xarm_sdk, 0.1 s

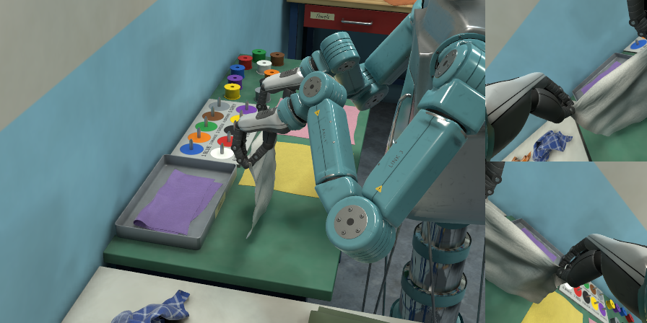R 410 -64 212, 20 -1 -98, 98 -7 20, 0, tips 17 39 122, 21 54 123, 4 46 125. L 424 138 216, 19 -1 -98, -98 7 -20, 0, tips 16 -41 123, 21 -54 125, 5 -47 125. Base. Camera 229 1361 917, 15 -86 -49, -98 -18 2
right.set_servo_cartesian([409.6, -63.6, 211.7, 168.6, -0.1, 85.7])
right.set_gripper_position(0)
right.move_thumb(17.4, 39.1, 121.8)
right.move_index(20.8, 54.5, 122.6)
right.move_middle(4.0, 45.8, 124.5)
left.set_servo_cartesian([424.4, 138.2, 215.9, -168.7, 0.0, -94.1])
left.set_gripper_position(0)
left.move_thumb(16.4, -41.4, 122.8)
left.move_index(20.8, -53.8, 125.3)
left.move_middle(5.2, -47.0, 125.2)
base.move(0.0, 0.0, 0.0)

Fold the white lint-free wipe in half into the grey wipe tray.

right.set_servo_cartesian([424.6, -69.9, 229.1, 165.9, 0.0, 86.0])
right.move_thumb(16.6, 47.0, 118.9)
right.move_index(20.5, 52.1, 121.6)
right.move_middle(4.6, 40.9, 121.8)
left.set_servo_cartesian([438.3, 131.5, 234.1, -166.3, 0.1, -93.6])
left.move_thumb(17.3, -57.0, 116.2)
left.move_index(20.4, -40.9, 120.1)
left.move_middle(4.7, -41.1, 121.5)
base.move(0.0, -0.3, 0.0)
